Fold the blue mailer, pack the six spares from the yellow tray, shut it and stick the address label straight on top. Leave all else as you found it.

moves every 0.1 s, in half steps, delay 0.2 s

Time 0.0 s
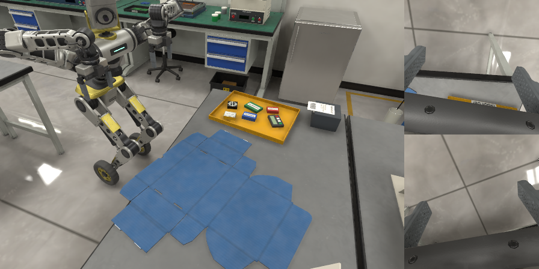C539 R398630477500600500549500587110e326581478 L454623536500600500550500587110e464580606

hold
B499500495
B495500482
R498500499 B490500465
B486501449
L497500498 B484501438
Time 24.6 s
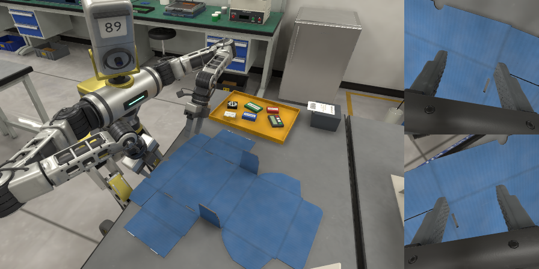C539 R463657401523591533551459575060e393614339 L491657442477591466552541575060e529604528

R520552529 L480552471
R509534515 L490534486
R502508504 L499508497
R492472490 L508472510
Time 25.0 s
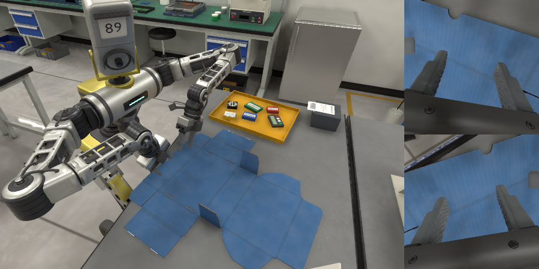C539 R469666411524591534551459575060e407616339 L484667432476591465551542575060e532605513

R484444476e462476497 L517446522
R473440457e434480496 L527440543
R463452439499500502540e416488499 L542450557503500499540
R471464423493500507540 L560464554509500496540
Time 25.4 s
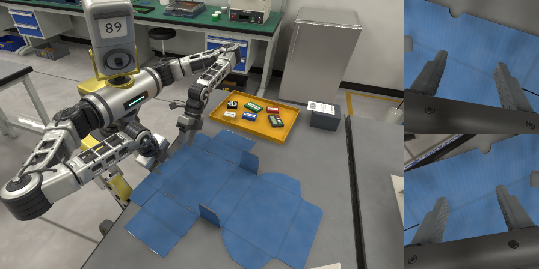C539 R468662409524591534551458575060e404614339 L485662434476591465551542575060e531603517

R486474413486500510540 L577476544515500491532
R502492407481500512517 L586492535519500488500
R509506404480500513500 L591506529520500487500
R512518406479500515500 L594518524520500487500e500496496
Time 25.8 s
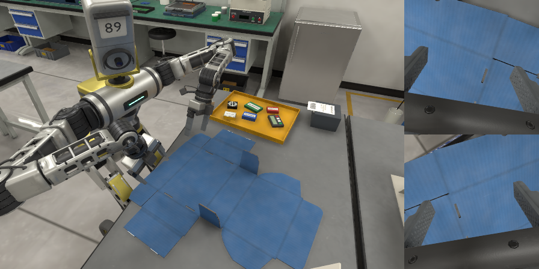C539 R463654394521593530553464577101e391613339 L498654445479593470552537577109e527604531

R514528407479500515500 L592528523520500487500
R513534409480500513500 L589534523520500487500
R510540412483500513500 L587540524518500486500
R508546415484500511500 L582546523517500487500
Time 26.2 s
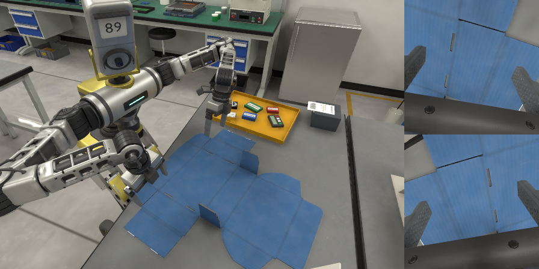C539 R465656374512598516555480581110e392613339 L517657450488598483555521581109e527604532

R506546423485500509500 L572546524514500490500
R502532452490500505500 L544530516509500494500
L517510506
hold
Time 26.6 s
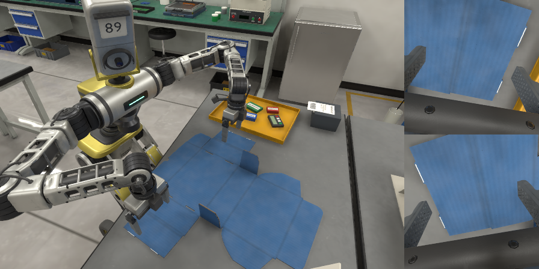C539 R466665356503600505556494582110e394616339 L534666455496600495556506582109e529607529

R500500500
R497500505500500500460 L493500500500500500460
R480498535500500500460e487490501 L456500506500500500460
R459498569501500498467 L418500510498500499461e492492516
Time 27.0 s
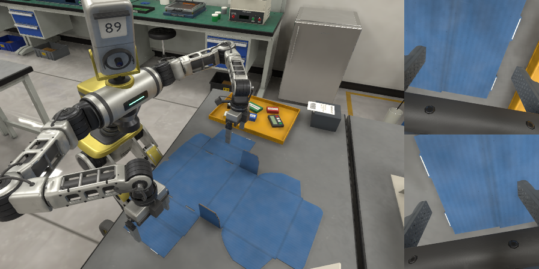C539 R466667354503600503556496582110e394616339 L536667456497600497556504582109e529607529

R448498586 L399498514497500501500e490488515
R447500587 L396498515
R449498588503498499500 L397498513
R452502581 L403502512499500502500
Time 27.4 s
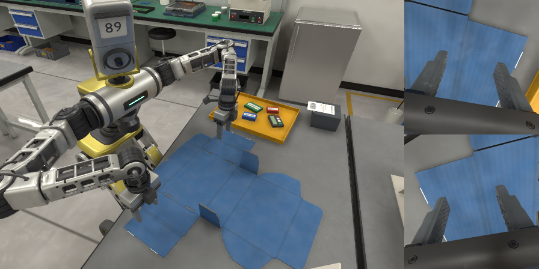C539 R459667366503600503556495582060e390615339 L522667458498600496557505582059e528606532

R470522552 L436522507
R491542522 L476542501
R503544507 L495544497
R502530504 L499530497
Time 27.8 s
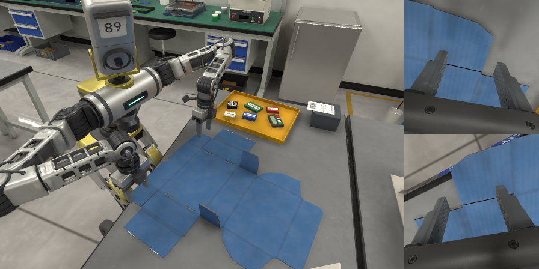C539 R450668381504600504556495583060e388615339 L503668460498600495556506582059e528605531

R502514501 L501514498
R500504500
L500504500
hold
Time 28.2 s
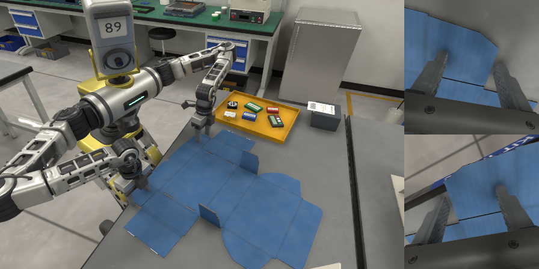C539 R450675382504600504556494583060e389618339 L503675460497600495556506582059e529608529

R502502501
R506502506 L497502493
R508498510503500499500 L493500489496500502500
R506484509511500493500 L493486489489500507500
R504468505517500487500 L496470495483500513500
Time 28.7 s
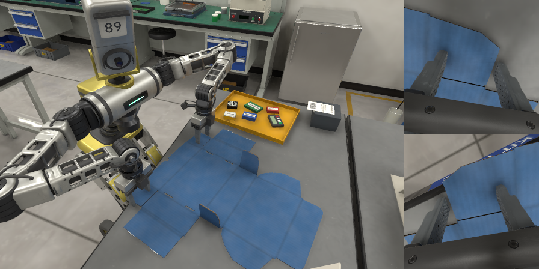C539 R451675383503600504556495583060e390618339 L502675459497600496556505582060e529607528

R505458508522500483500 L495458492476500516500
R506456509525500483500 L495456490475500517500
R509454513524500484500 L492454486476500516500
R513454517521500485500 L490452482477500514500e481498533
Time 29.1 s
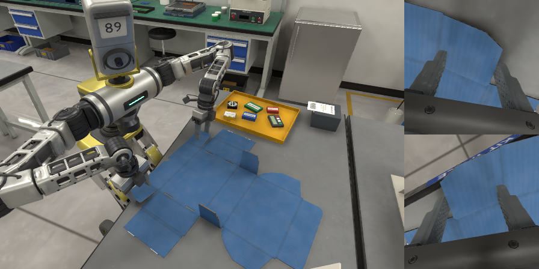C539 R451668384511598516555480581061e383618340 L502669458489598484555520581061e527609535

R517456522519500488500 L486454477480500513500
R517460525516500489500 L483460475484500511500
R513476517 L487476483
L494492491
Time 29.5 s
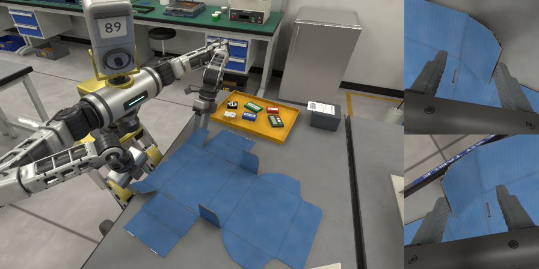C539 R454659387520594529553465577060e378617341 L499659455480593470552536577060e523609542

hold
hold
R489502484 L511502516
R476506466 L523508535
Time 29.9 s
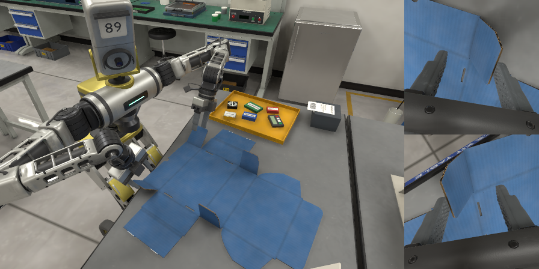C539 R454657389522593531552462577060e378617341 L498657454479592468552538576060e523608542

R473528464 L523530538
R481554474 L516554527
R495564492 L506562509
R506552509 L495552492
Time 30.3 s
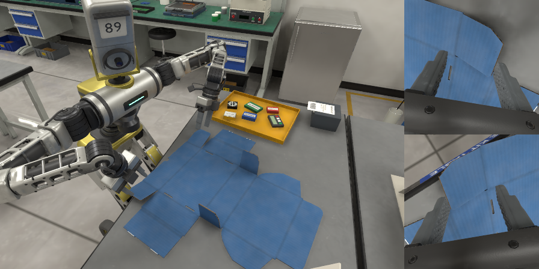C539 R450661383522592532552461576060e371619344 L502661460478592468552539576059e520612549

R513518520501500498500 L488520478497500501500
R518486528504500498500 L482486472
R521460530e534482488 L479460470e517472468
R524452534 L476450466499500502500e518462464
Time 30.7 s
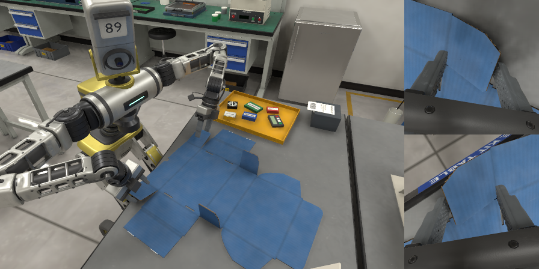C539 R452669385522592533552460576060e371621344 L501669457478592467552540576059e520615548

R528452541 L473452457e522462450
R534460552 L466460448
R539476558501500498500 L461474442497500501500
R542492562504500498500 L458492438496500502500
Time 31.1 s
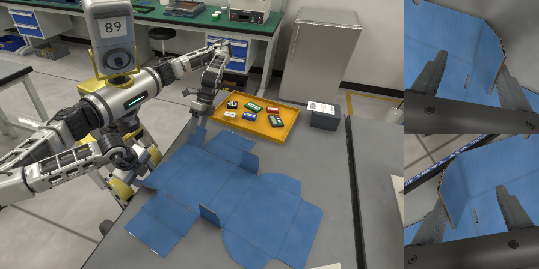C539 R457659393523592533551460576060e380617341 L495659449477591467551540576059e525609540

R540516561504500498500 L460518439
R537538554 L462538443
R527552543 L470550457e514502433
R520552529e543512503 L480552471e509508451
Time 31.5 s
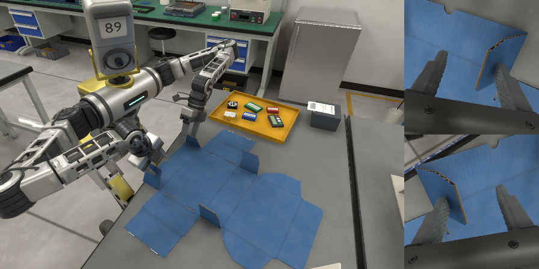C539 R466659405524591534551459575060e397613339 L487660437477591466551542575059e530603523

R509534515 L491534485
R502506504 L499508497
R494472491 L507472511
R484446476 L516446524
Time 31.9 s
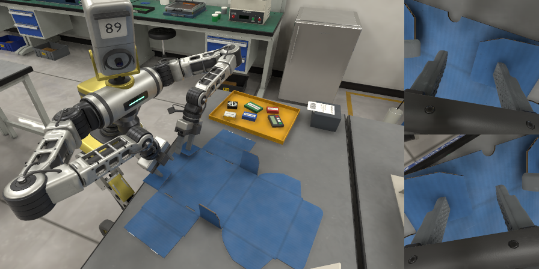C539 R469668411524591534551458575060e407616339 L483668431476591466551542575059e532604512

R473440457 L528440541
R465450440499500502540 L540450556501500498540
R472464424491500506540 L559464556508500495540
R487476412485500509540 L577476546515500491540e484496544
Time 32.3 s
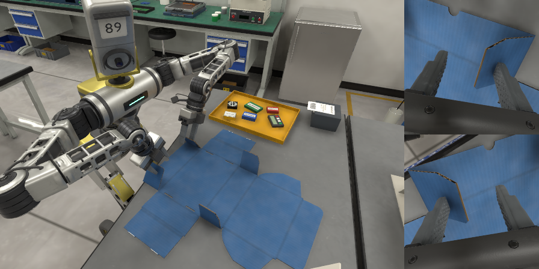C539 R465658404524591534551458575060e399613339 L488658438477591465551542575059e530603521

R500492406483500513512 L589492535519500488512
R506506404482500514500 L591506529520502487500
R512518406479500515500 L593520525520500487500
R515526405479500515500 L592528523520500487500
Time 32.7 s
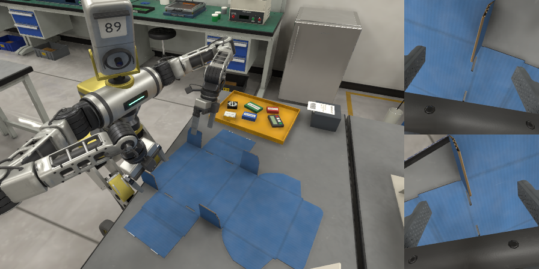C539 R463653386518595525554469579110e390613339 L504654447483595474553531579110e527603532

R514534410480500513500e513498499 L589534523520500487500
R510542412481500512500 L585538523520500487500
R508546415482500510500 L581544525517500487500e505502489
R506546423485500509500 L574546525514500490500
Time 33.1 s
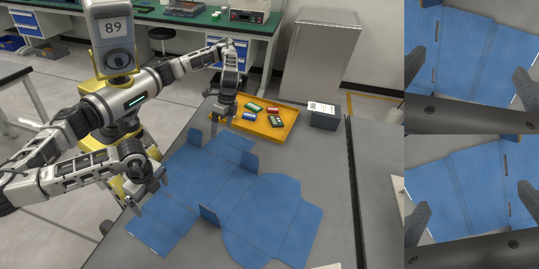C539 R465659367508599512556486582110e392613339 L523660452491599488556515582110e528605531

R502530452491500506500 L547530515509500494500
R500512481496500502500
hold
hold
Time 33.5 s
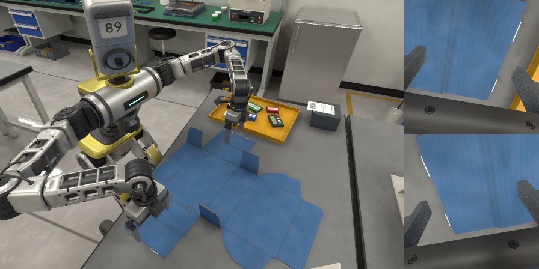C539 R466667354502600504556496583110e394615339 L536667456497600497556504582110e529606529

hold
hold
R503522502 L498524499
R505544503 L498544496
R503542502 L499542497
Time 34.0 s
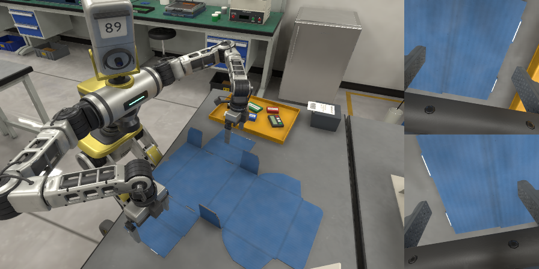C539 R466667353502600503556496583110e394615339 L535667456497600497556504583110e529606529

R502526501 L499526497
L498512499
R501504503 L498504496
R505502508 L495502492
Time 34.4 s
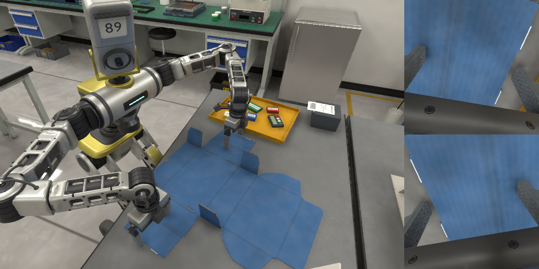C539 R467674354502600503556496583110e395617339 L535675455497600497556504582110e530609528

R507500511 L491500487500500500500
R506496509495500504500 L492496490505500496500
R504490505489500507500 L496490495510500492500
R506484506484498511500 L496486495514500490500
